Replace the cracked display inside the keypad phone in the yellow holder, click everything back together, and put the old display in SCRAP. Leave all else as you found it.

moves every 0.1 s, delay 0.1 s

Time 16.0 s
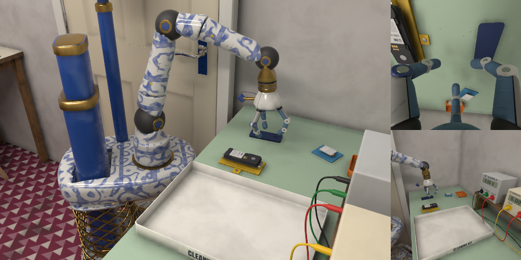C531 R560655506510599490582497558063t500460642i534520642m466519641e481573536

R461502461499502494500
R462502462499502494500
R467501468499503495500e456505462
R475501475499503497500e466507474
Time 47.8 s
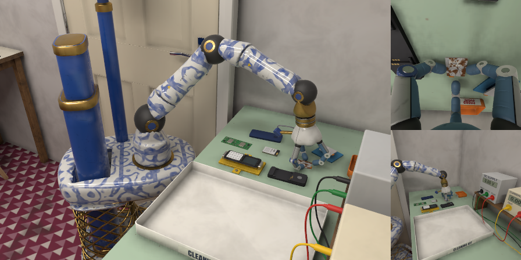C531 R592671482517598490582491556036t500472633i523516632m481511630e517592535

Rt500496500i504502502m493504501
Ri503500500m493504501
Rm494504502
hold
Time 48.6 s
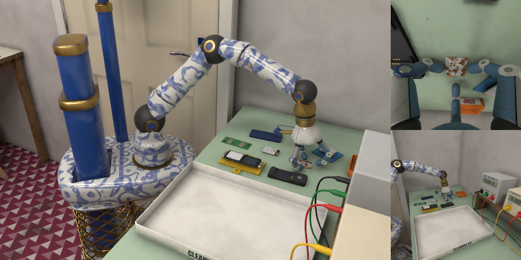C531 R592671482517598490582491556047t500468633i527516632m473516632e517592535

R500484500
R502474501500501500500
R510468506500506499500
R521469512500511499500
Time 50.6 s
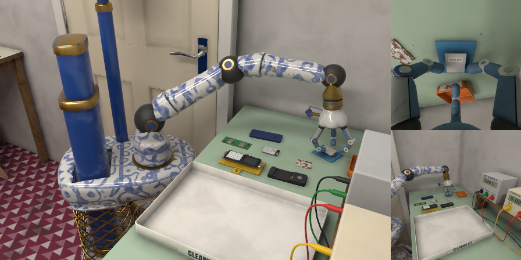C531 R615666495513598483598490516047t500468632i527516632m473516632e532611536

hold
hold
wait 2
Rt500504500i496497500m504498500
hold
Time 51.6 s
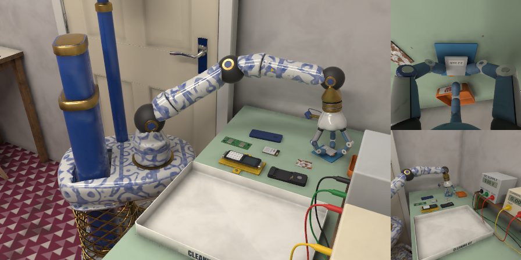C531 R615667495513598483598490516040t500471633i525515633m477513632e532611537

hold
Ri495495498m502499499
Rt500504499
hold
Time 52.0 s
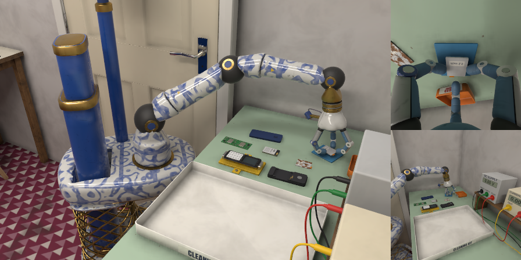C531 R615668495513598483598490516037t500472632i524516633m480512631e532611537

hold
hold
R500499500
R500497500
R500492500
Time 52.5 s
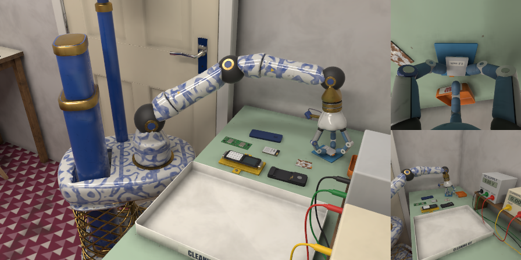C531 R615667495513598483598490516037t500472633i524516633m480512631e532611537

R500486500
R500483500
R500483500
R500487499
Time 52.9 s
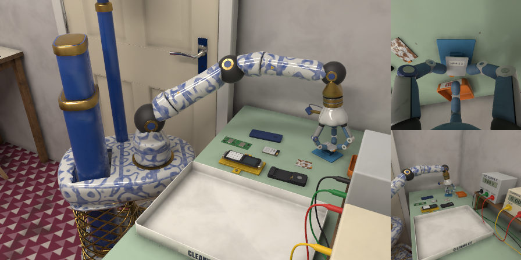C531 R615662495513598483598490516037t500472633i524516633m480512631e532610535

hold
hold
Ri497493497
hold
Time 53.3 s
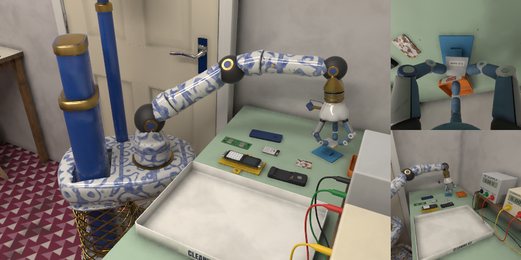C531 R615659495513598483598490516037t500472633i524516633m480512631e531609534

R494499499500499500500
R483498497500496500500
R469497494499494500500
R458497491499493500500e469466521
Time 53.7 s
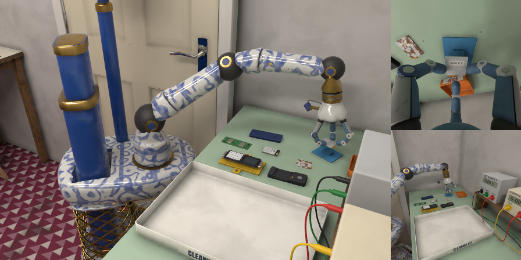C531 R612659494514598484598489519037t500472633i525515633m480512631e529606536

R453497490499492500500e464465518
R451497489499491500500e462466511
R450497489498491500500
R450497489498491500500
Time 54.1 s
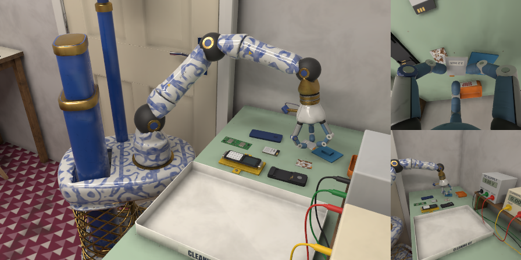C531 R593658490517597484595488530037t500472633i525515633m480512631e514591543

R451497490499491500500
R451496489499491501500
R451496489498492501500e454478488
R451496489498492500500e449479482
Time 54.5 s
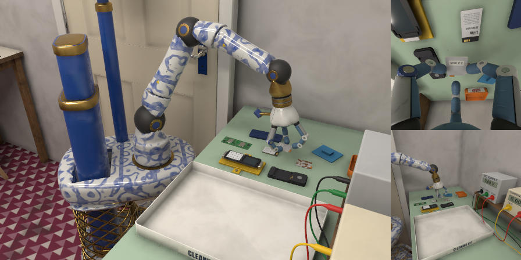C531 R572657485520597485589488543037t500472633i525515633m480512631e495578540

R452499489499492500500e446482472
R455504489499492501500e440486453
R467512492499494501500e452494452
R484517495e484499482
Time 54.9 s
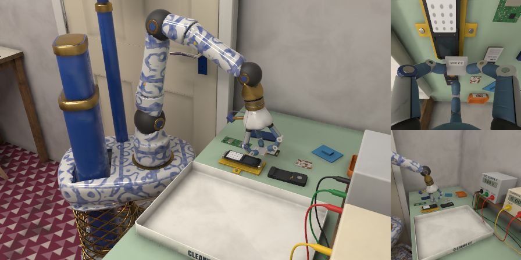C531 R552658481522597486583489554037t500472633i525515633m480512631e471570527

R495516499e506500507
Re507499510
hold
R500499500500500500500
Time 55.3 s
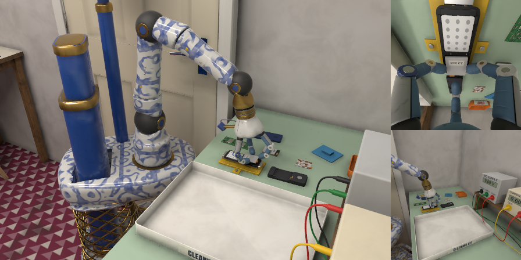C531 R547664480522596486582489556037t500472633i525515633m480512631e468570523

hold
hold
hold
R501501499499502499500
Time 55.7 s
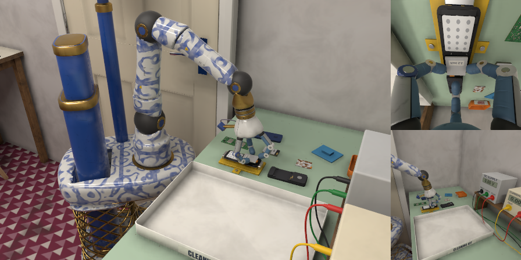C531 R547664480522597486582489556037t500472633i525515633m480512631e467570523

R501503499499503499500
R500504499
R500504500500501500500
R499502500e500500500
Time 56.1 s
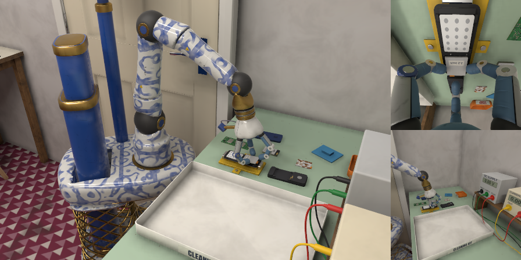C531 R548664480523596485583489554037t500472633i525515633m480512631e469570525

R499501501e495500492
R499501500e496500495
hold
hold
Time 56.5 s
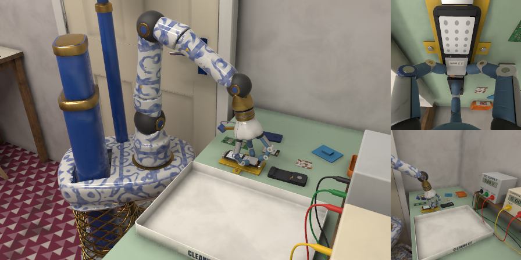C531 R547666480523596485584489554037t500472633i525515633m480512631e468570524

hold
Rt500502499i498497499
Rt500501500i499500500
Rt500499500i501500500m499501500
Rt500498500i502501500m498501500
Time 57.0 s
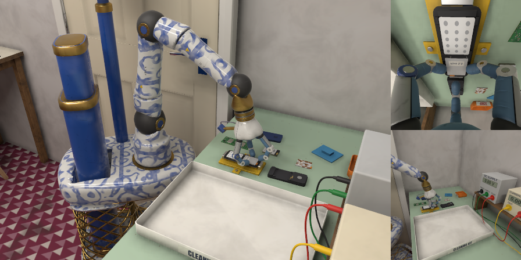C531 R547666480523596485584489554037t500472633i524516633m480512631e468570524

Rt500497500i503501500m497502500
Rt500496500i504502502m495503501
hold
hold
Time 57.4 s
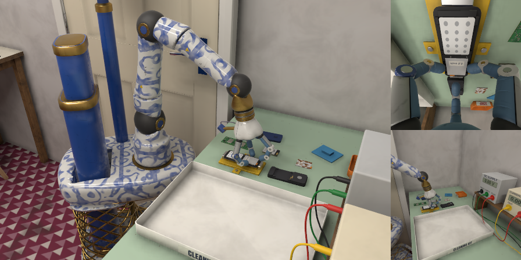C531 R547666480523596485584489554043t500469633i526516633m477514631e468570524

Ri503502502
Ri504502502m499500500
R500499500
R500498500i505502502
R500494501
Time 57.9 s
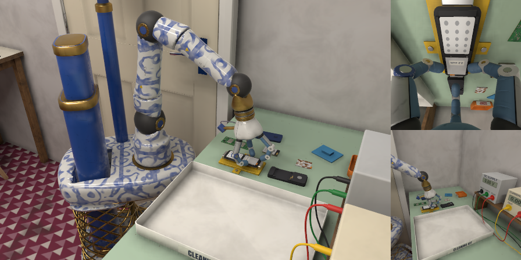C531 R547665480523596485584489554047t500468633i528517634m474515631e468570524

R500488502
R500484510501500501500i499499498m499501500
R498485526503500503500i497498497
R497489539504500505500m499501501
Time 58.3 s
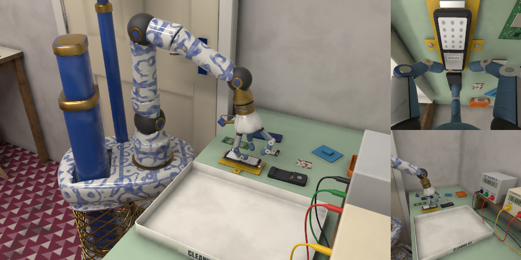C531 R547660483522597486584489553049t500468633i530518635m474515632e463570517

R496494546505500507500t500500499
R497499550505500508500
R497502550506500507500
R497507541505500506500m499500500
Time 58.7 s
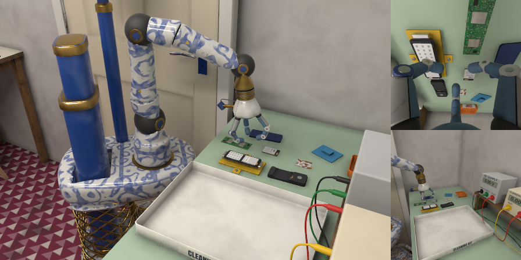C531 R545658502512599491585494553048t500468633i528517633m473516632e461570516

R497513526504500504500
R498514513
hold
hold
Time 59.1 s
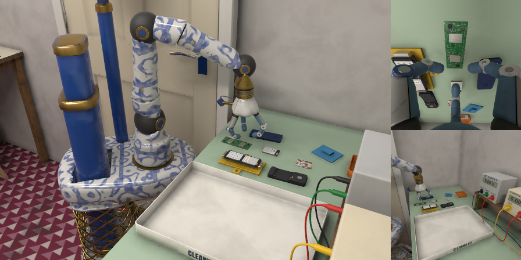C531 R544663512508600495585496552048t500468632i528517633m472516632e464570520

Rt500501500
hold
R500503500t500498502i501500502m498501502
R499508499500501500500
R498512499500502500500t500498502
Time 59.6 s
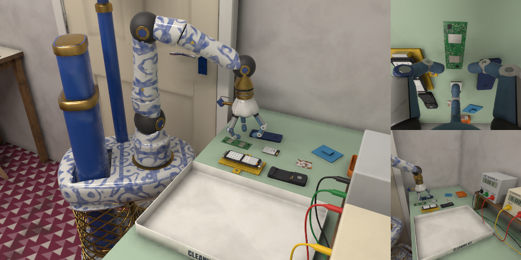C531 R544663512508600496585496552049t500468633i528517633m472516633e464570521

R498513499500502500500
R498513499
R499511499
R500509500
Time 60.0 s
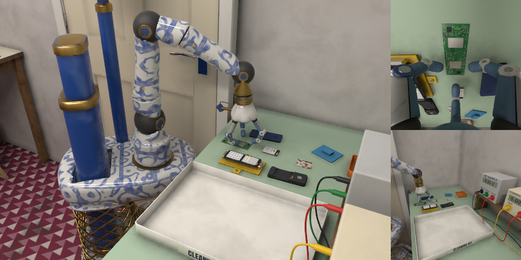C531 R543668512507600496586496550052t500466635i529517635m470517634e466570523

R500508500
R500506500
hold
hold
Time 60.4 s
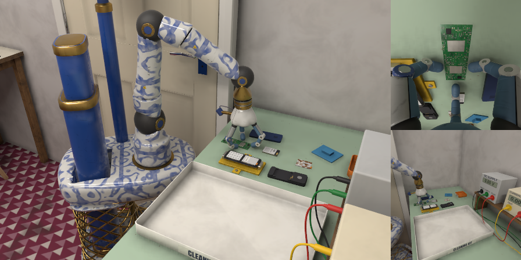C531 R543672512507600496586496550051t500466634i529517634m470517634e468570525

Rt500504498i497499499m503499498
R500502500t500506498i495498498m505498498
R500503500i495498499
Rt500498501i500499500m504498500
